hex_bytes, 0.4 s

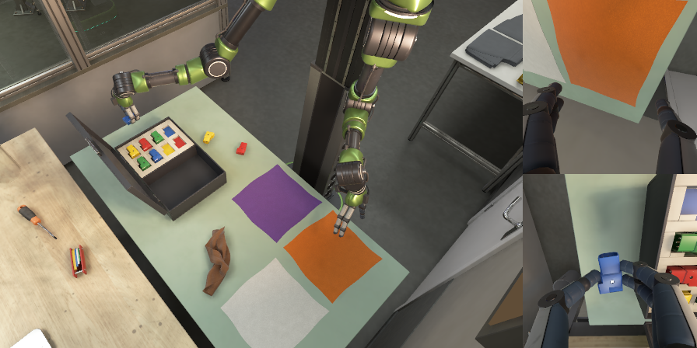R -530 1119 1028, 0 100 0, 73 0 -68, 26, tips 0 -22 145, 12 21 146, -12 23 146. L 350 1104 530, -1 88 -48, 74 33 59, 126, tips 0 75 145, 12 -74 147, -12 -74 147. Base. Camera 2084, 2 83 55, 100 -3 0

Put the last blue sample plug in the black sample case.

88085177E81D7BBB98E8A800800800800800800800800800800800800800800800000800800800800800800800800800800800800
